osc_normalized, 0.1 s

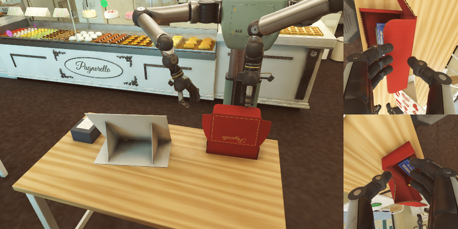R 438 -236 1015, 1 43 -90, -91 38 18, 32, tips 0 -26 145, 23 24 146, 0 24 146, -23 24 147. L 471 28 1069, 26 1 -96, 96 2 26, 25, tips 0 21 144, 23 -22 146, 0 -22 146, -23 -21 146. Base. Camera 1469 -8 1642, -79 -26 -55, -29 96 -3

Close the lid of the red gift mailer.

[0.063, -0.022, -0.009, 0.030, -0.076, 0.151, 0.49, 0.000, 0.000, 0.000, 0.000, 0.000, 0.000, 0.000, 0.000, 0.000, 0.000, 0.000, 0.000, 0.012, 0.141, 0.025, 0.000, 0.000, 0.000, 0.49, 0.000, 0.000, 0.000, 0.000, 0.000, 0.000, 0.000, 0.000, 0.000, 0.000, 0.000, 0.000, 0.000, 0.000, 0.000]
